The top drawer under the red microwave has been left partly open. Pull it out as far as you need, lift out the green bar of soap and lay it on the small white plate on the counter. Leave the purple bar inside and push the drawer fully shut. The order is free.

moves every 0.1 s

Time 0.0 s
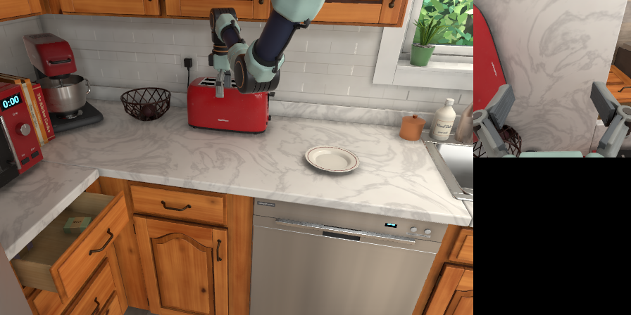C529 R489599532500600500478500402096e512563462

R500500500500500500460
R499501499501501501460
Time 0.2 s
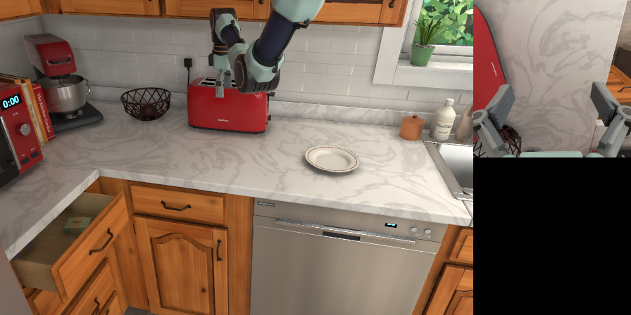C529 R489599532500600500478500402094e512563462

R497501497504502502460
R492504490506505503460
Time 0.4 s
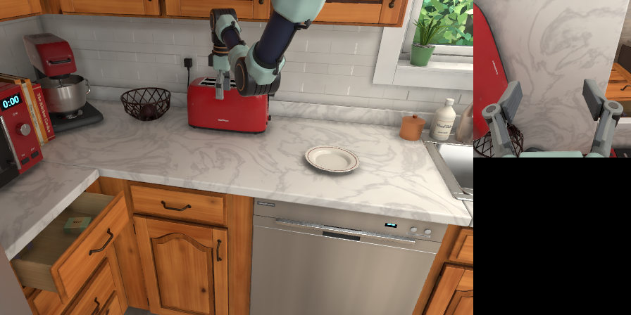C529 R488599531498600504476503403073e513564461

R485507482506509504460
R478510474505513506466
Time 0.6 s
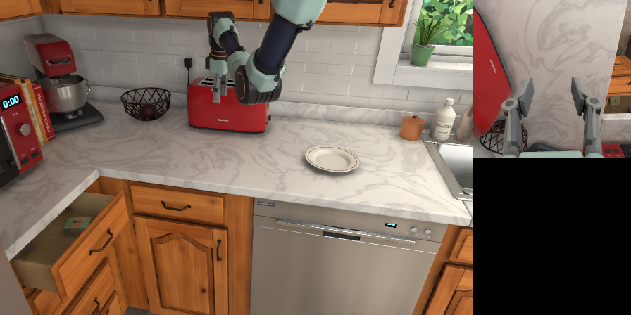C529 R484601526495600508468506405044e513568456

R474511469504515507500
R473512467503515508500
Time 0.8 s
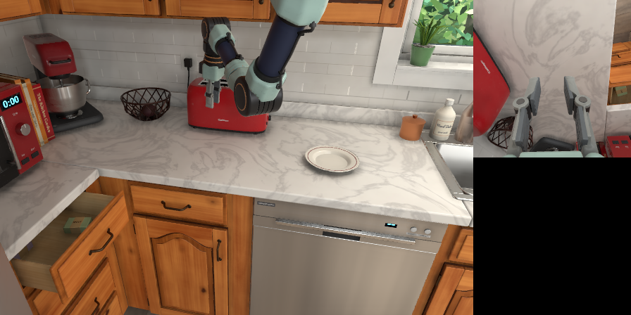C529 R479603519491599512457507410032e513572449

R474511469503515509500
R474511470503515511500
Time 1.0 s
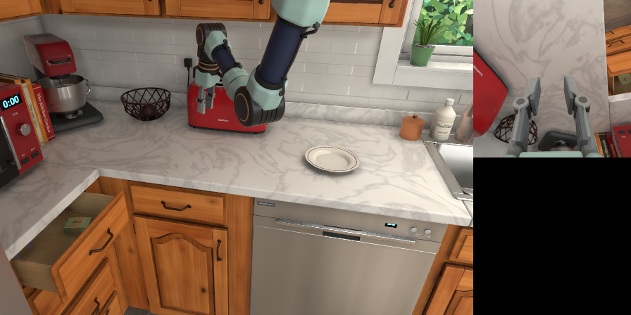C529 R473606513486598516446506416032e513576442

R475512470503514511500
R475512469502514512500
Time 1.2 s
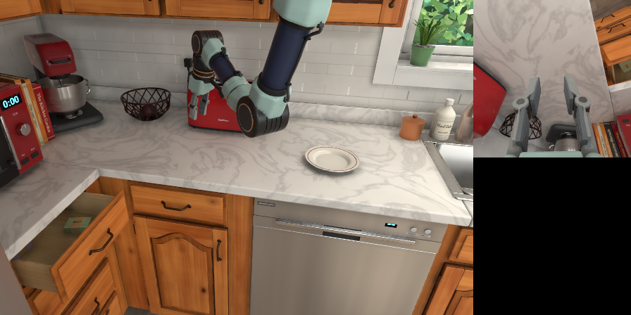C529 R467608506480596520437503422032e515579435

R475511470501513513500
R475510470500513513500
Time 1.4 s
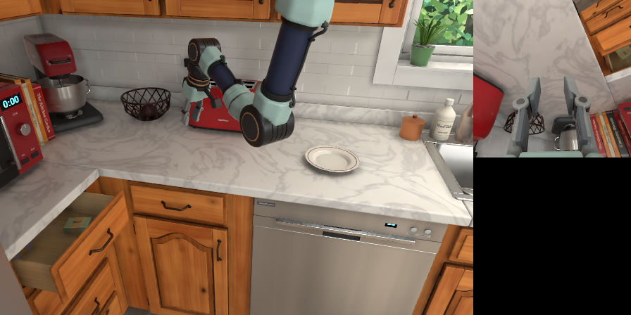C529 R462610500473594523430498429032e517581428

R475510470500513513500
R474511470499512514500
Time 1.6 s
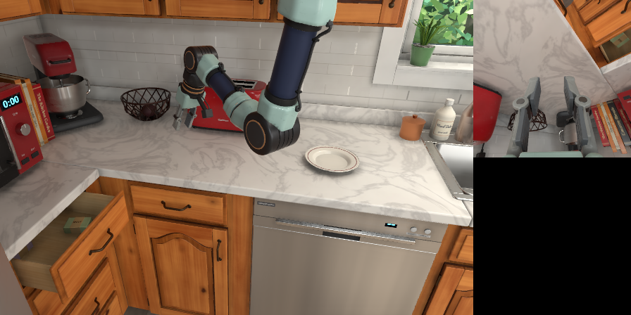C529 R457613493467591526424491436032e519583422

R475511471497512515500
R476510471496512515500
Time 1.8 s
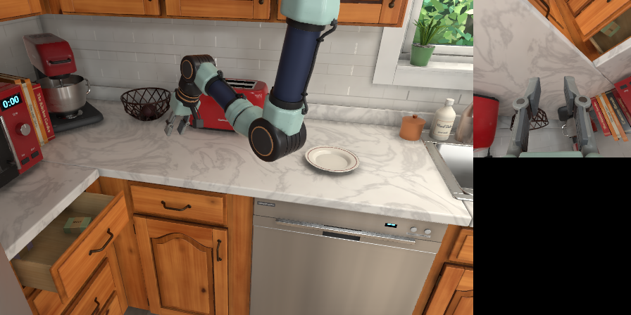C529 R451615487460588527420481444032e522584417

R476510471495511515500
R476510471494510515500
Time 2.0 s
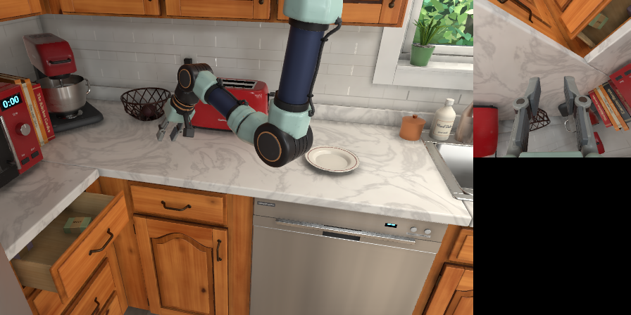C529 R446617481453584527418470451032e525585413

R476510472493510515500
R477510472493510514500
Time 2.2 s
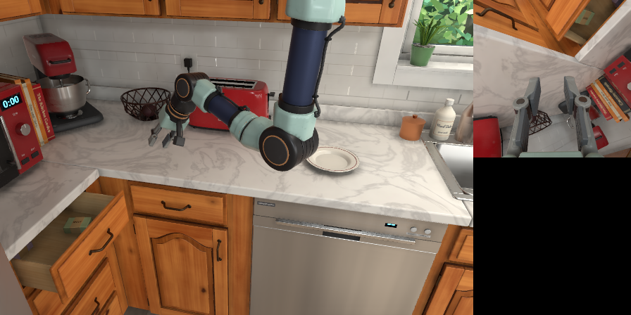C529 R441619475447580527418460459032e527585410

R477510473492509514500
R477509473491509514500
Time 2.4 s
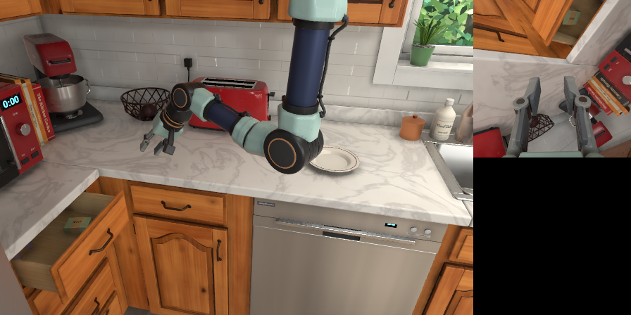C529 R437621470443578527419452466032e530585407

R478509474491509514500
R478509473490508514500
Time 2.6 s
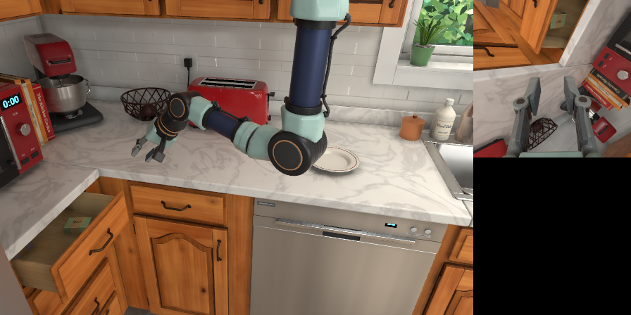C529 R432623463436572526423440477032e532585406

R479509474489507513500
R479509474488507513500
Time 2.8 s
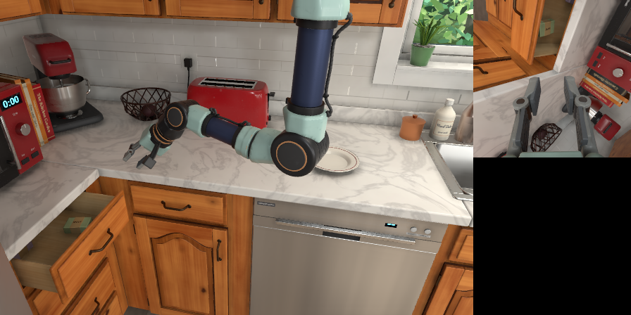C529 R428624459432569524427433484032e533585405

R479509474488507513500
R479509475488507512500
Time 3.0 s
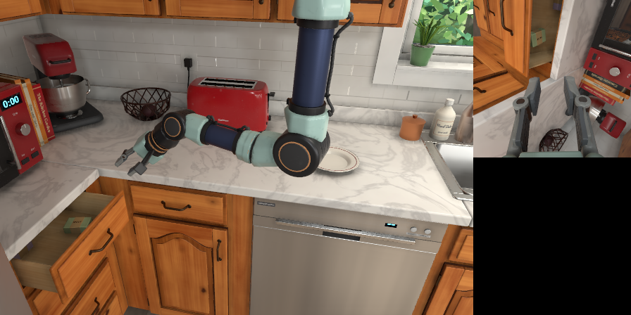C529 R422626452426563522435424497032e534585405

R480509476487506511500
R484507481489504509500
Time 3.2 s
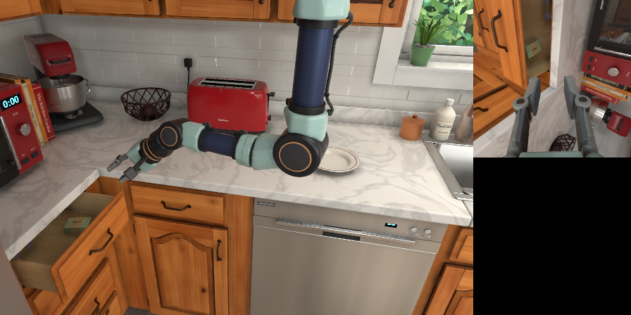C529 R418628447422559519441420507032e533585405

R489505487493503507500
R494502493496501504500
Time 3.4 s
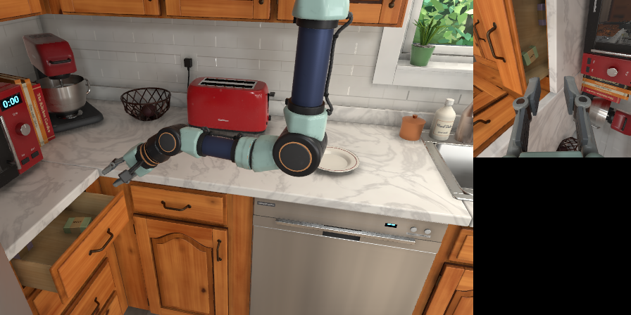C529 R416629445420557519444418512032e533585405

R498501497
R499500500
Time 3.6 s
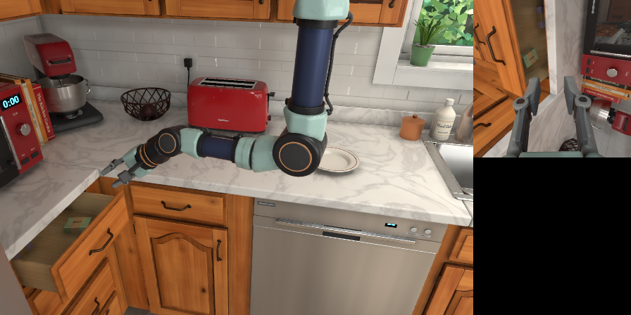C529 R416629445419556518445417512032e533585405

hold
hold
R500502500
